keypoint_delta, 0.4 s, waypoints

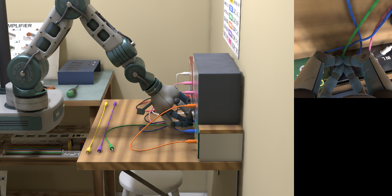R 131 556 1588, 67 73 14, 53 -61 59, 5, tips 0 -14 154, 14 0 154, 0 10 153, -7 0 152. Base. Camera 604, 0 29 96, 100 2 0

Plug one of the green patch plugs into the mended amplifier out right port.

R498515505538462493528464486t500521487i469500477m500472479r525500481 B500500500
